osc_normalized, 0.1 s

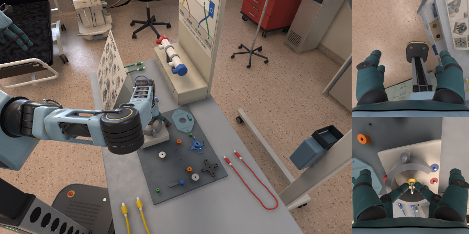R 313 -471 92, 0 0 -100, -35 94 0, 112, tips 19 -82 123, 19 83 123, -19 16 131, -19 -10 129. L 446 138 356, 0 0 -100, 0 -100 0, 112, tips 19 66 131, 19 -66 131, -19 -66 131, -19 66 131. Base. Camera -233 -677 848, 62 10 -78, 16 -99 0

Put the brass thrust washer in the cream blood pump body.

[0.003, 0.000, -0.014, 0.000, 0.000, 0.000, -1.00, 0.000, 0.000, 0.000, 0.000, 0.000, 0.000, 0.000, 0.000, 0.000, 0.000, 0.000, 0.000, 0.000, 0.000, 0.000, 0.000, 0.000, 0.000, -1.00, 0.000, 0.000, 0.000, 0.000, 0.000, 0.000, 0.000, 0.000, 0.000, 0.000, 0.000, 0.000, 0.000, 0.000, 0.000]
